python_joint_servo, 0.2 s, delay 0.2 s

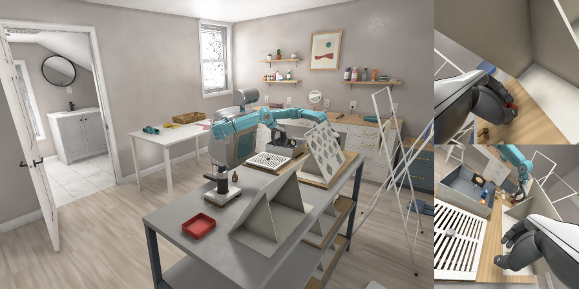R joints 118 51 -82 89 115 -76 -25, 550 -210 193, 0 0 -100, 40 92 0, 27, tips 15 26 125, 21 68 126, 5 68 126. L joints 111 31 -96 64 74 -62 40, 727 234 84, 0 0 -100, -100 -3 0, 11, tips 15 -31 124, 21 -57 125, 4 -57 125. Torso joints 196. Base. Camera 1250 -1461 665, -66 68 -32, 73 69 -4
right.servo_j([2.061, 0.898, -1.430, 1.561, 2.014, -1.326, -0.439])
right.gripper.move(0.027)
right.move_thumb(0.015, 0.026, 0.125)
right.move_index(0.021, 0.068, 0.126)
right.move_middle(0.005, 0.068, 0.126)
left.servo_j([1.941, 0.549, -1.667, 1.125, 1.290, -1.075, 0.699])
left.gripper.move(0.011)
left.move_thumb(0.015, -0.031, 0.124)
left.move_index(0.021, -0.057, 0.125)
left.move_middle(0.004, -0.057, 0.125)
torso.move(0.196)
base.move(0.000, 0.000, 0.000)

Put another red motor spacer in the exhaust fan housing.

right.servo_j([2.061, 0.899, -1.430, 1.562, 2.014, -1.326, -0.439])
right.move_index(0.021, 0.067, 0.126)
right.move_middle(0.005, 0.069, 0.126)
left.servo_j([1.960, 0.555, -1.659, 1.139, 1.297, -1.099, 0.697])
left.gripper.move(0.000)
left.move_thumb(0.015, -0.038, 0.122)
left.move_index(0.021, -0.054, 0.124)
left.move_middle(0.004, -0.055, 0.124)
